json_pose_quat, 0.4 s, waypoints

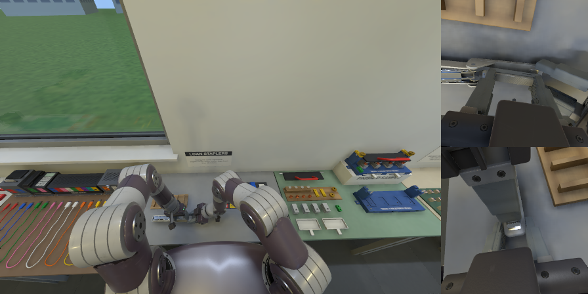R 339 158 19, 2 73 -68, 100 -1 1, 33. L 338 208 43, 1 -13 -99, -2 -99 13, 56. Base. Camera 24 -1 895, 71 -2 -70, -3 -100 0
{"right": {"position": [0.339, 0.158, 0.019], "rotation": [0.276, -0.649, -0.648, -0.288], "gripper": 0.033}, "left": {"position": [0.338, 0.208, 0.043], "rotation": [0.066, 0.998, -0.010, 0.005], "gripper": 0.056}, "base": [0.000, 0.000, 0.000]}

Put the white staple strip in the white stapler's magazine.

{"right": {"position": [0.338, 0.158, 0.018], "rotation": [0.276, -0.648, -0.649, -0.287], "gripper": 0.000}, "left": {"position": [0.336, 0.207, 0.042], "gripper": 0.071}}
